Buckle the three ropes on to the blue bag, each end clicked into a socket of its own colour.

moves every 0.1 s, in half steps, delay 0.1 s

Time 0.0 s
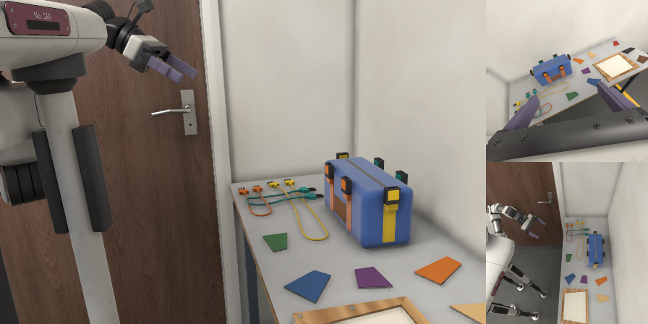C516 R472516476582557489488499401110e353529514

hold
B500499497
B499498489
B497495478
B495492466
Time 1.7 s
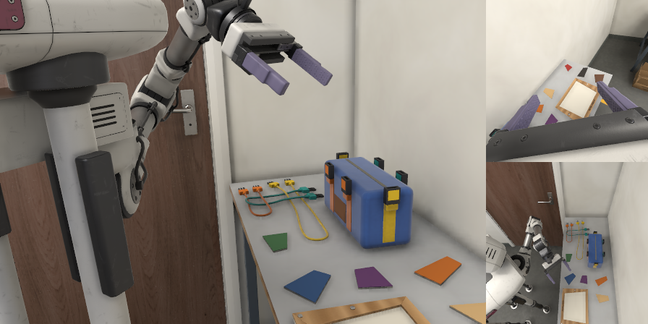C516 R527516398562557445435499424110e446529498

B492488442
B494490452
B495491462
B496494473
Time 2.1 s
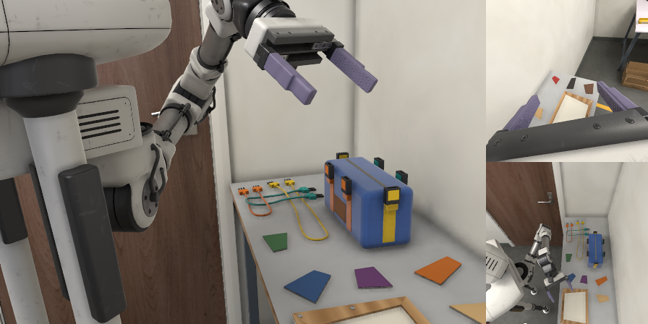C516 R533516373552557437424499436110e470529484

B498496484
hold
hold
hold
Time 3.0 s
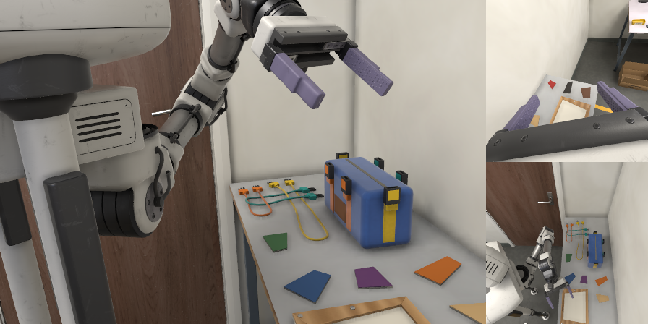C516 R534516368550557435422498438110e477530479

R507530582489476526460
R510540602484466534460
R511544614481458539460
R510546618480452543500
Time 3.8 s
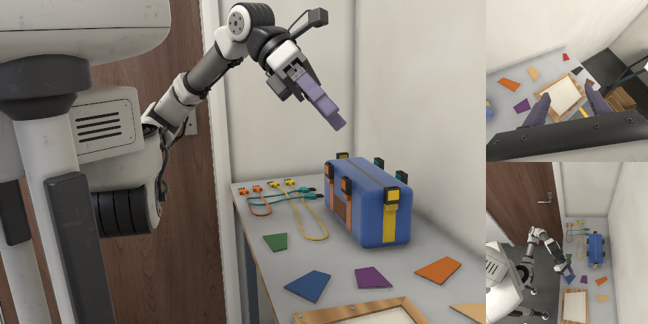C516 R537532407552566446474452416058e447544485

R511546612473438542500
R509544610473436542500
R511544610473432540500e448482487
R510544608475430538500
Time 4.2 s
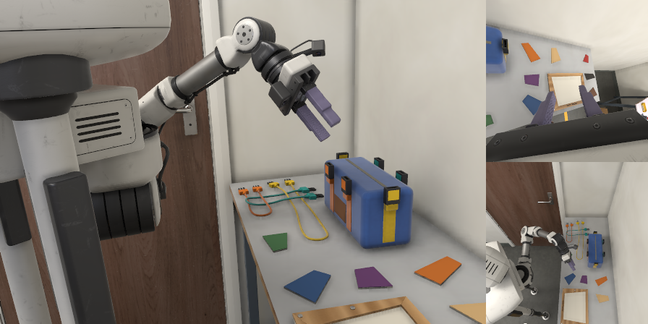C516 R539540427553571454519437425046e433543483

R510546608474430536500
R508544608472430534500
R510544608472428532500
R510546606472426530500
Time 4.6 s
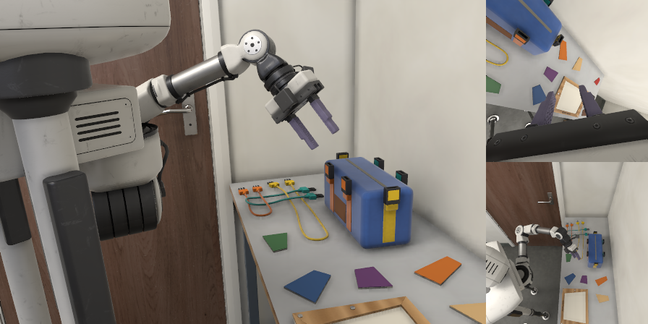C516 R540550452553578466569437465046e425538480

R510546606473424528500
R508546606473424524500
R508548606475424522500
R510550608474424520500
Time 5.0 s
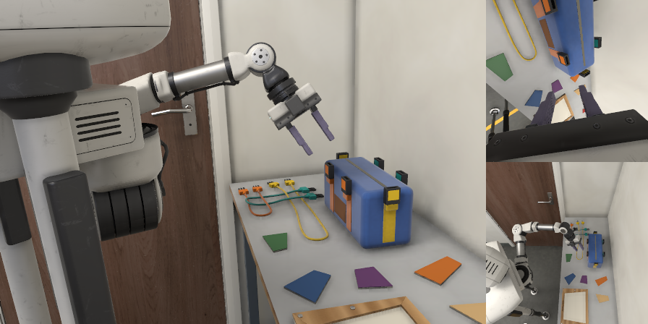C516 R542560474552582478585451518046e423531477

R510550608474424518500
R510552608474426516500e527490504
R510554608476426513500
R511558610477426509500
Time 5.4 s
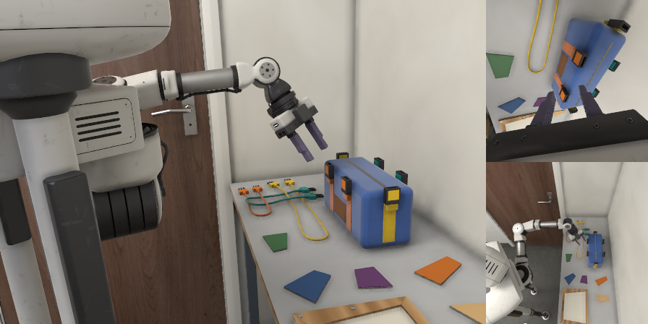C516 R543570496551586489567469568046e427526477

R511558610477428507500
R510562608478430505500
R510566608480434505500
R510570602482440502500
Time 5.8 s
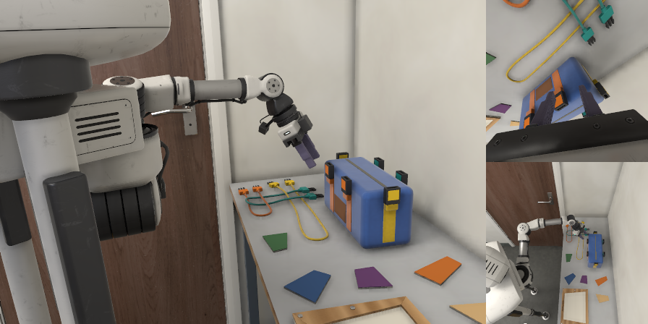C516 R544582519549587500526486596046e435527479

R510572593484446500500
R510570573488456500500
R507562552492466499500
R504548530496482499500
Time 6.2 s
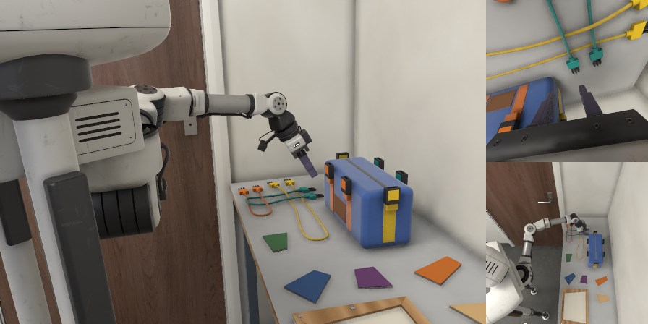C516 R545596538547588508488498599046e444533483

R502534514498492500500
R503520504
hold
hold
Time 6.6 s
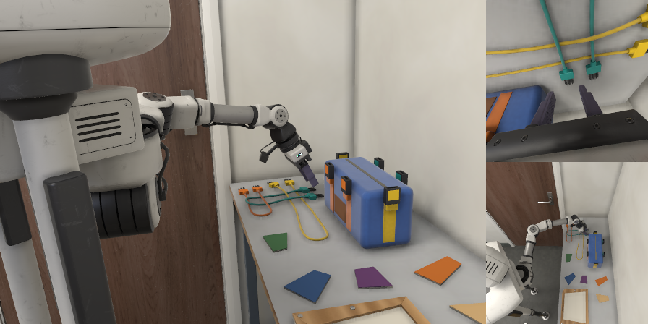C516 R546603542546588510479500598046e447537484

hold
hold
R500506502
R501516504
R499530504502500498500
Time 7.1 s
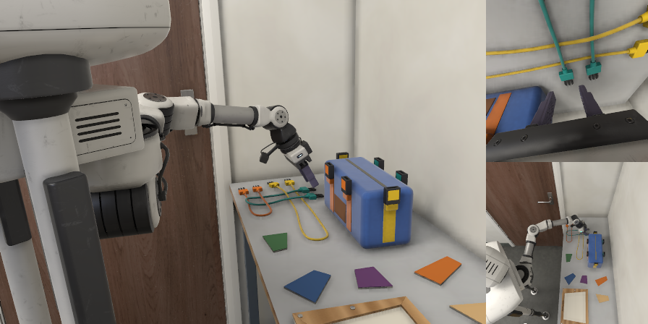C516 R546604542546588510479500598046e447537484

R499540504
R497540504
R501534504
R500524500
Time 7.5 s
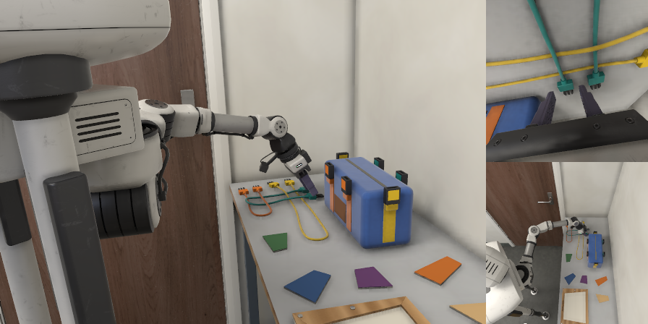C516 R545612543547588511479499598046e447541484

R500516500
hold
hold
hold
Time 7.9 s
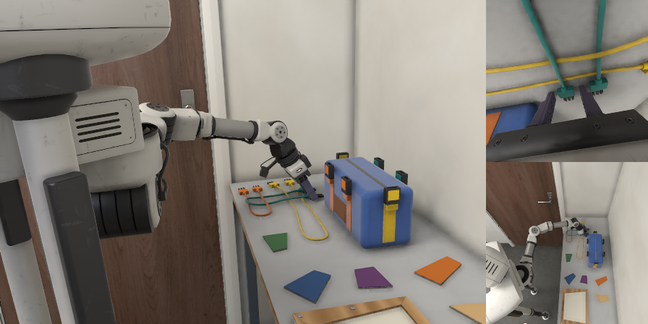C516 R545614543547588511479499598046e447543485

R500500500502500500460
R500500500502500500460
R500500500500498500460
R500500500500498500464
hold
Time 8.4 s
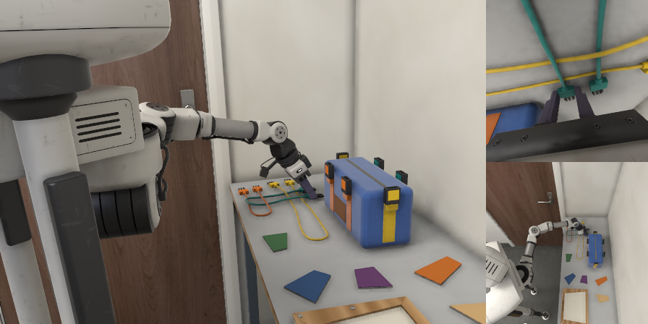C516 R545614543547588512479498598029e447543485

hold
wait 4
R500484500500502500500
R500466498502506500500
R500438498510516499500
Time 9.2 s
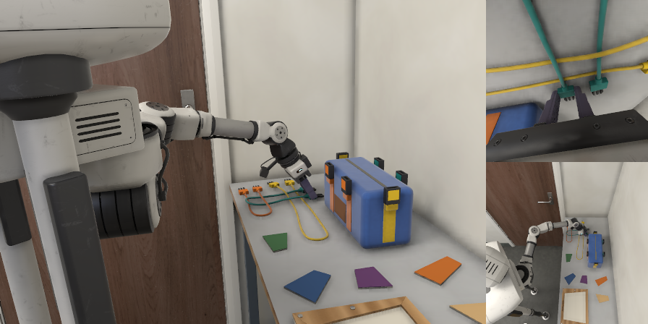C516 R545614543547588512479498598029e447542485

R499420496516530498500e479480495
R501402492528548496500
R500396486538564495500
R501394480546574496500
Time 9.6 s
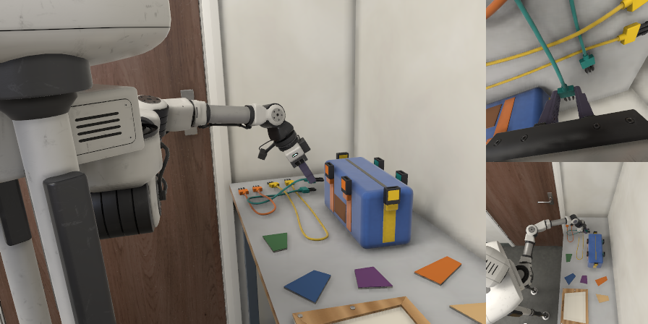C516 R545599542550586512498488599029e443538483

R501400474550576495500
R502406467554578495500
R501412462556578495500
R502418453558576494500
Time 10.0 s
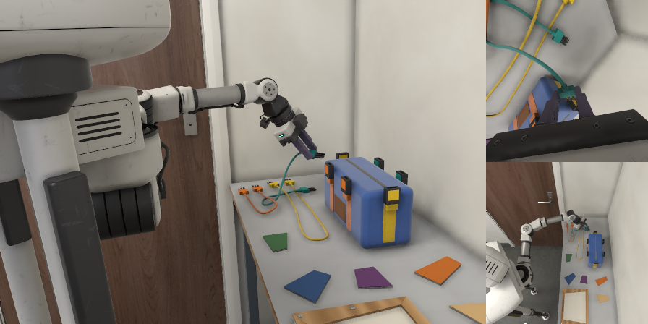C516 R546578537558581512546456577029e436534481

R505426447562576494500
R508434438564574494500
R511444430566572495500
R516458423566570495500
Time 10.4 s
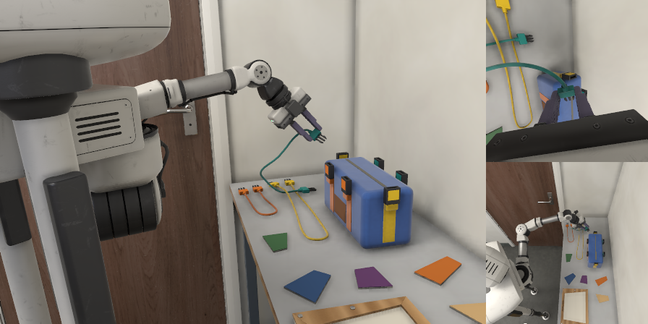C516 R547563527566574512571433520029e428533479

R526472420568570495500
R542490424570568495500
R557506432570564495500
R574518452572562494500
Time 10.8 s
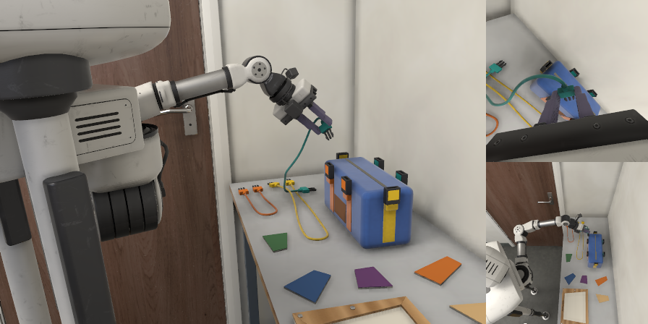C516 R551556513573568512566436461029e424536479

R585528474570558495500
R593530498568552495500
R589530516560546496500
R578522526548534496500
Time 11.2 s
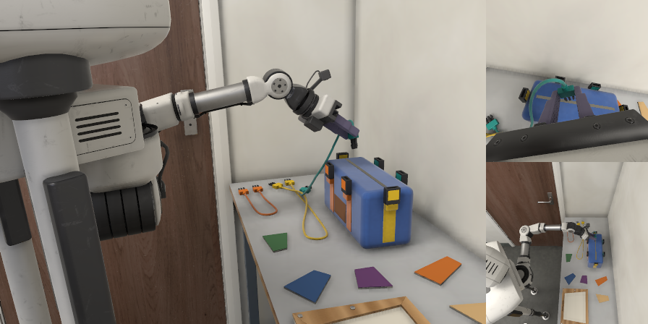C516 R569561505580559511534472410029e434542483

R564518530536524497500
R546512526522514497500
R531508518512508498500
R515502510
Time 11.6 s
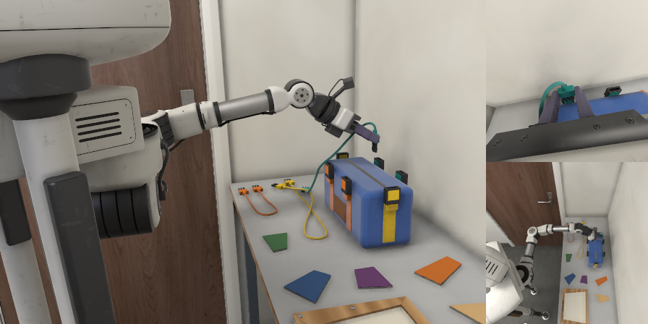C516 R582565510583555511515497401029e447548485

R504500503
hold
hold
hold
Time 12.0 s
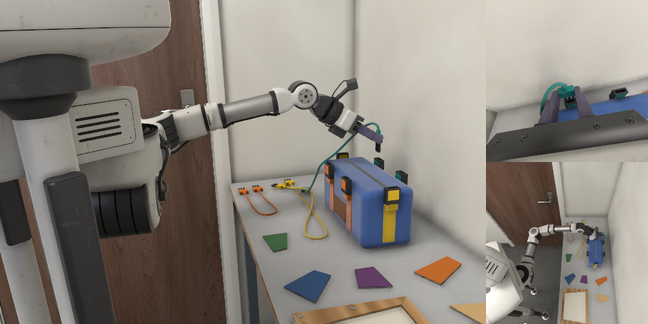C516 R584566512583555511514499401029e449548485

R502506500502500500500
R502510500504500499500
R502514500504498499500
R500514500
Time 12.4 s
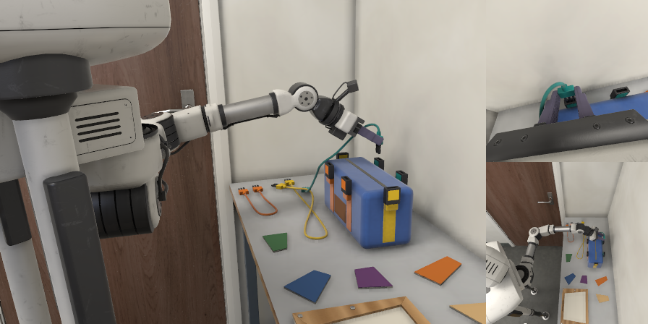C516 R585567512583554512514501401029e448549485

R500512500
R502510500
R504508501
R504510501
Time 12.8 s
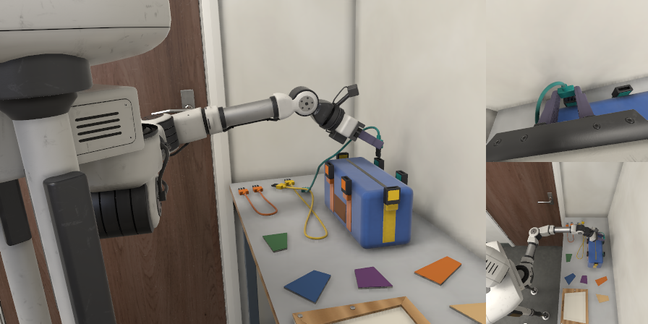C516 R585569512583554513514501401029e448549485

R502514500
R500520500
R500526500500500502500
R500530500
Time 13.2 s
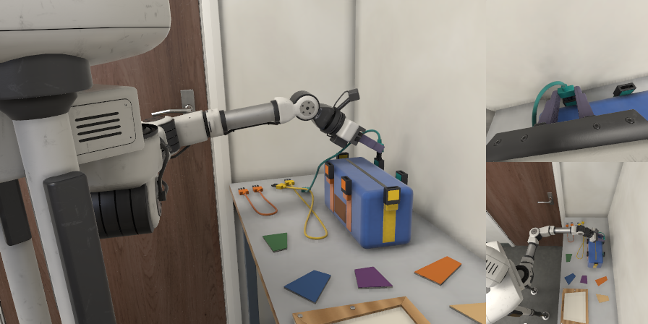C516 R585572512583554513514502401029e449551485

R500536500501500504500
R500546500499500506500
R500538500
R502542502
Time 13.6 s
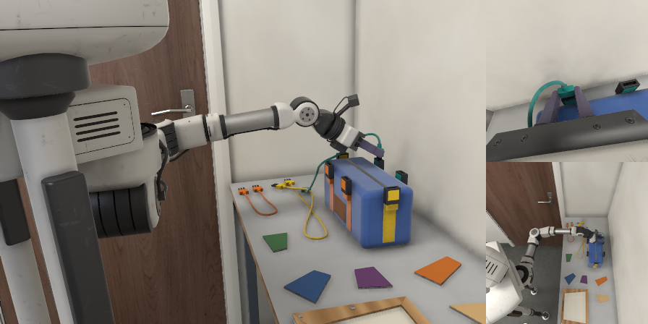C516 R585575512584553514514503401029e448553486

hold
hold
hold
hold
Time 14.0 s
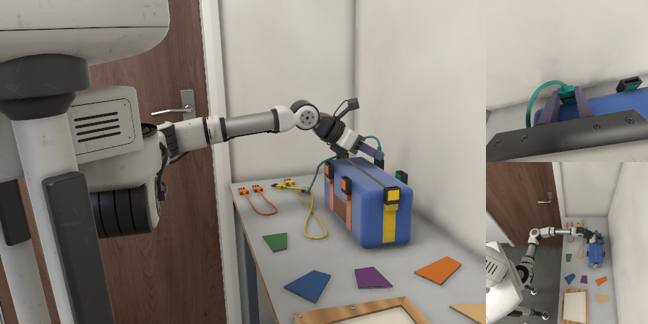C516 R585577512584553513514502401029e448554486

R500518500499500506500
R498512500499500504500
R498506500
R498500500498500502500
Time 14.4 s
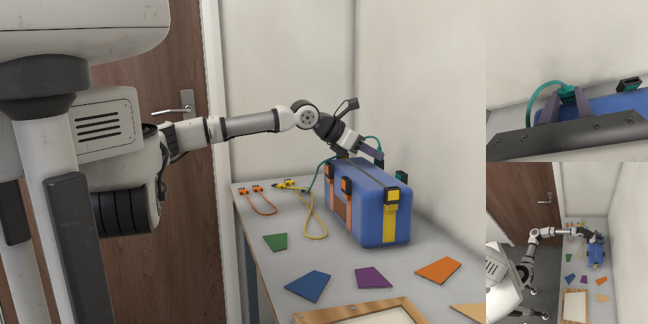C516 R585577512583553513514502401029e448554486

R498496500
R498494500
hold
hold
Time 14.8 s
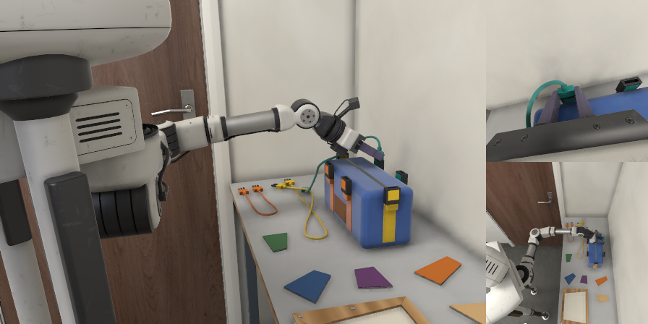C516 R585577512583554513514501401029e448553486

R498496498500500500510
R498498500502500500509
hold
R496498501500500500500
hold
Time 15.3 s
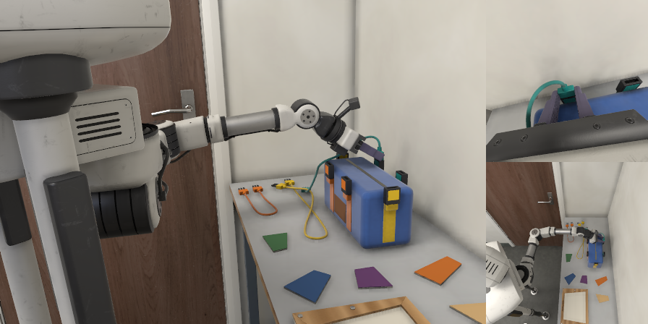C516 R585577512583554513514502401036e448553486

hold
R502502500
hold
hold
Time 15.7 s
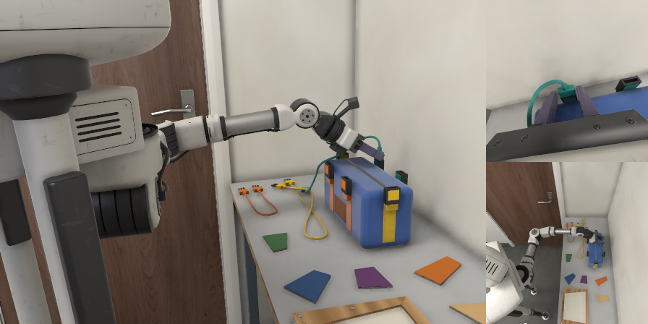C516 R585577512583554513514502401038e448553485

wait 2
R492490499
R480478499
R462462505505500505500
R446454517510502513508
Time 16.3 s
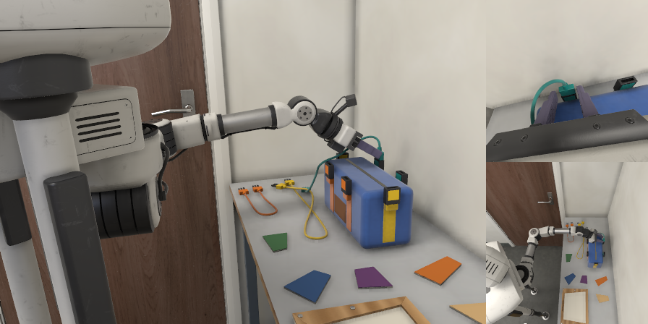C516 R582574512583555513514502401038e447552485

R433466543520506528500
R423488571528508541500
R423508585533512550500
R423522587534514556500
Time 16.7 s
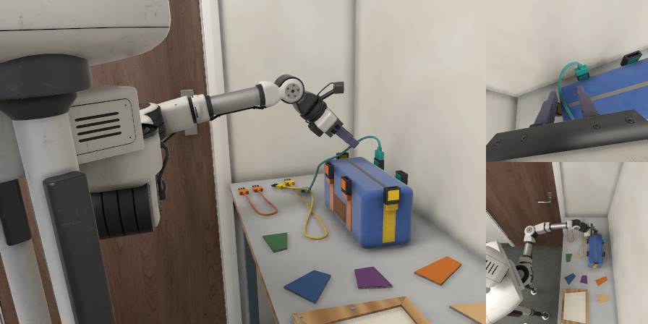C516 R568569522570569519508519402045e442543484

R427530584532518560500
R428534582531520564500
R430540580527522567500
R432542578523522568500
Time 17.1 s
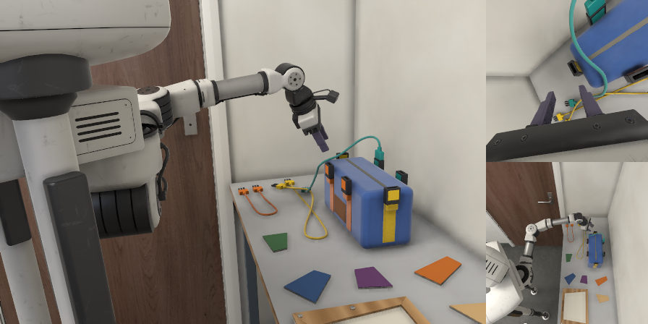C516 R553574538539587529483538409046e447533483

R432546578517524568500
R431548576513524567500
R433554575509524567500
R435558571505524566500
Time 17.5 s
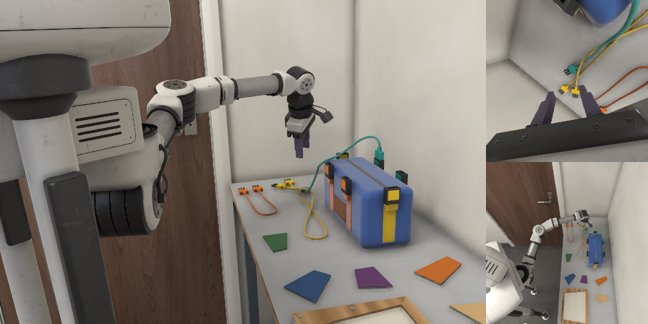C516 R539583554502594535451531418046e461531482

R440564564500522561500
R447566557499518553500
R461564543497512541500
R474558530498508529500
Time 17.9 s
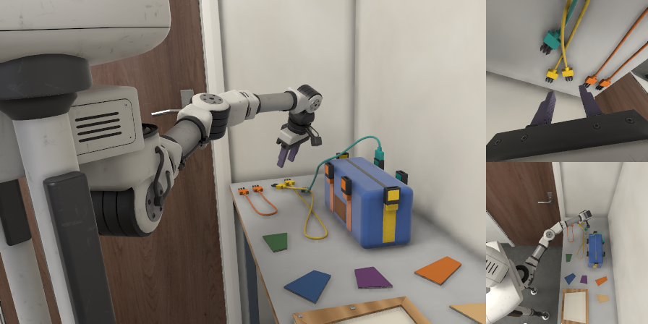C516 R526595566470588536433507426046e479539480

R486546518500506516500
R493534509
R499518504
hold
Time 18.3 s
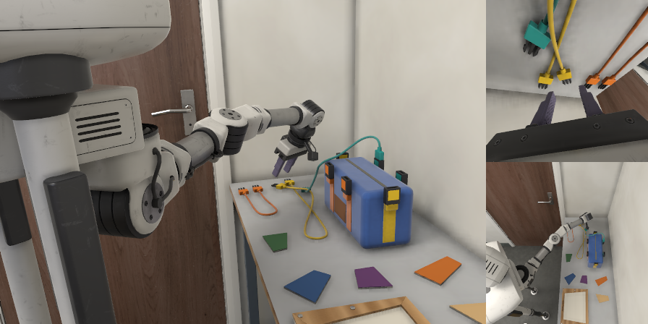C516 R524603569462585536430499429046e488548478

hold
hold
hold
R500500500500500502490
hold
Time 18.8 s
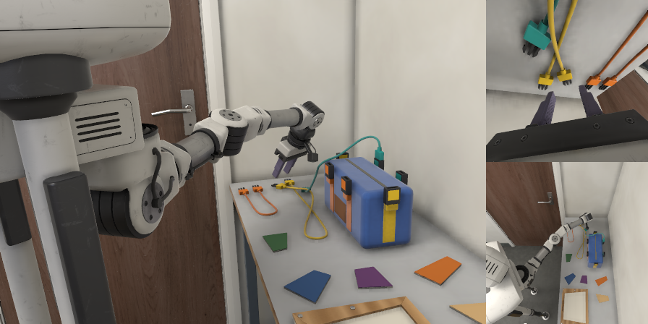C516 R524604569462585536430499429046e488549478

hold
hold
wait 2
R498502502
R493506505500500498500
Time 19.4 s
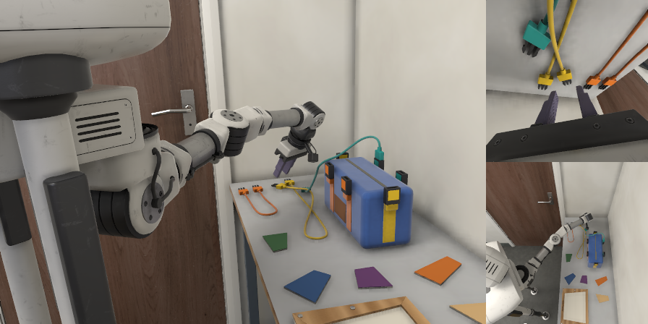C516 R524604569462585536430499429036e489549478

R489516510
R484528514500498498500
R485536512
R489536508
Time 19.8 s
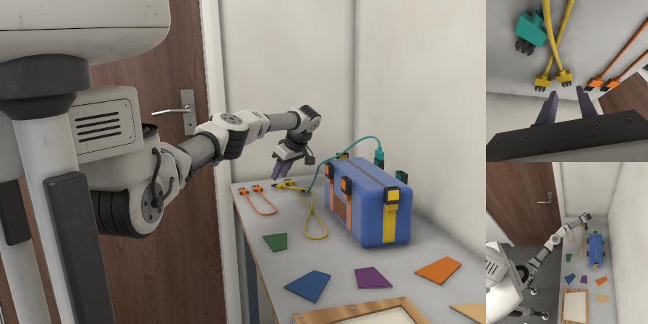C516 R521608571462585536430500428036e489551478

R494528503502500498500
R500522500
R503512496
R511506489
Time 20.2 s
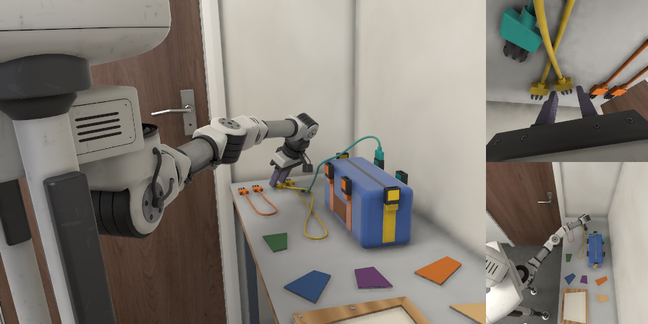C516 R520613572463586536430501428036e487554479

R512502484
R514502482
R512502486
R507502493
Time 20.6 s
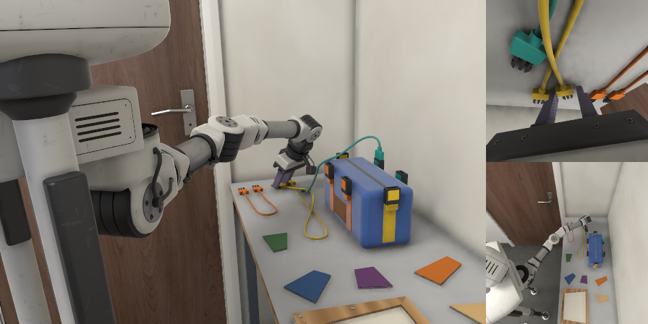C516 R522613569463586537431501428036e486553479

hold
hold
R500500500500500500464
hold
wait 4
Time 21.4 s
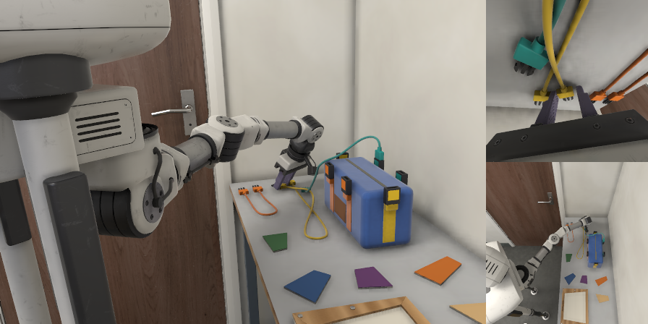C516 R523614568463586536430501428036e486552479

hold
hold
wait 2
R500484500
R502466498500498500500
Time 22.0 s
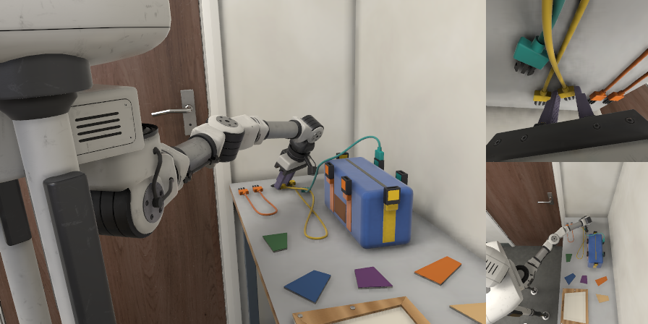C516 R523614568463586536430501428029e486552479

R505440495509486493500
R513424490520470483500
R520412483533454471500
R529412474541442462500
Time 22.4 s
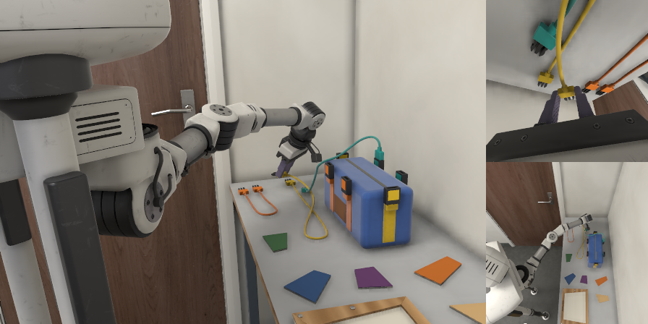C516 R525601567464585539441513420029e483546480

R534418467547434455500
R538424465548430449500
R541432462547430445500
R543440460545430442500
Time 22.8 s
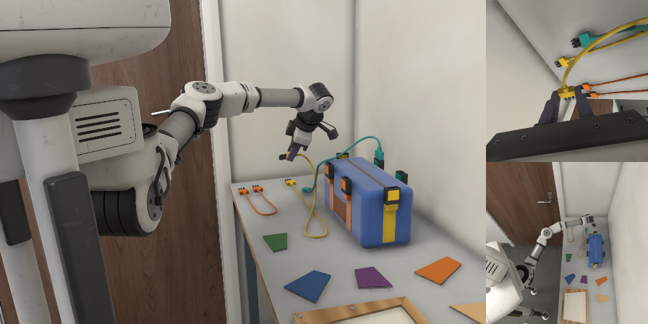C516 R532585560470580552491552415029e476533480

R547446457542432438500
R549450455542434436500
R550454451541436432500
R552456449539438430500e500494498
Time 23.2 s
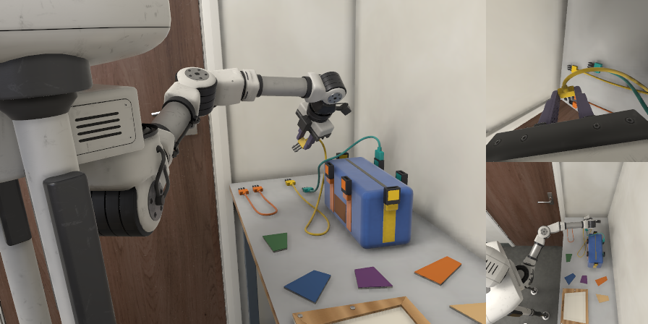C516 R542574552477574564552565444029e473525478

R554460448537440429500e504514503
R557464446533442427500e514516502
R563470443531448429500
R563476441527454434500
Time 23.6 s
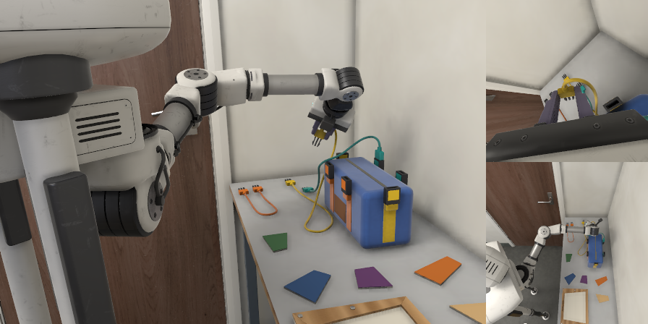C516 R552567542483567573589542483029e474525478

R558488448521464445500
R547500457515474458500
R533512475509486477500
R519518489
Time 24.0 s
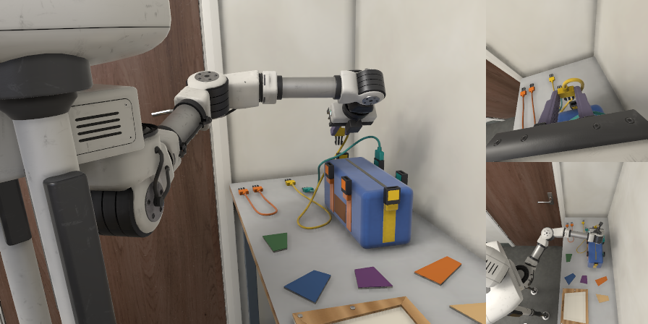C516 R565564531488560580599502513029e481527477

R508514499
hold
hold
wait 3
R500508498502498498500
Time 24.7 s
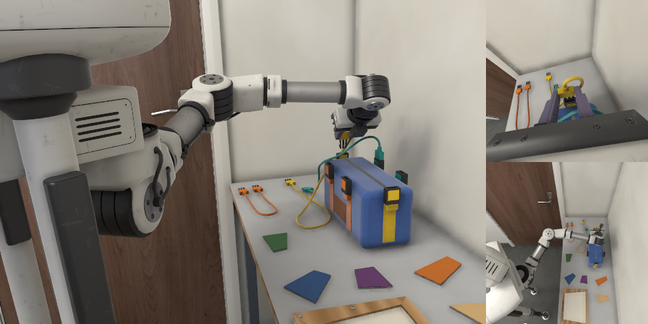C516 R566566531489559580599501514029e483529476

R498514498502496498500
R498514500
R498508500
R500508502
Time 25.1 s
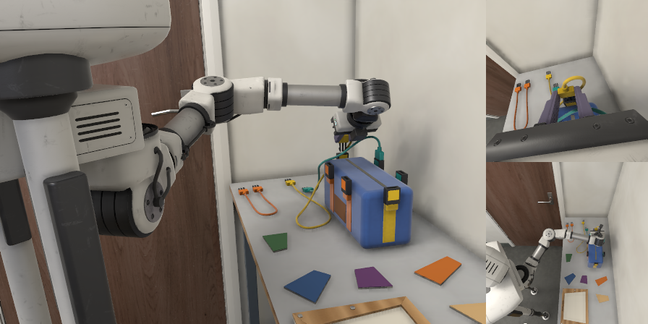C516 R566568531488558580599499516029e483530477

R500510502
R500516502
R500520498
R500526500
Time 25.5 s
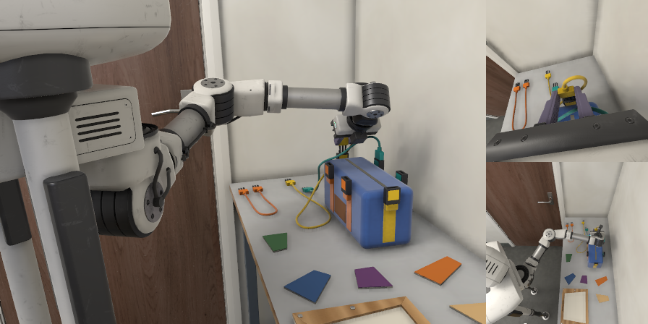C516 R566570531488558580599499516029e483531477

R500530500498500498500
R500538502
R500538502496500501500
R500542502
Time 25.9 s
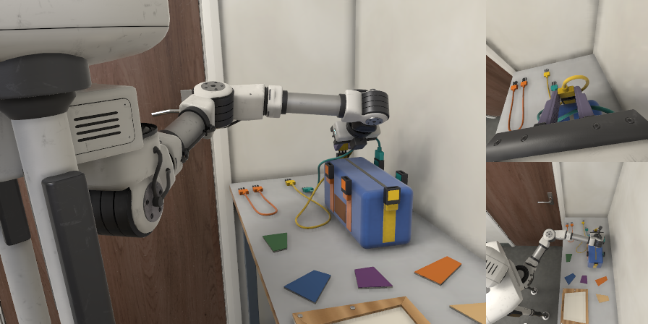C516 R566575531488558581599498516029e483533478

R500534502494500501500
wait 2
R500522502494500501500
R500514500
R500508500496500501500
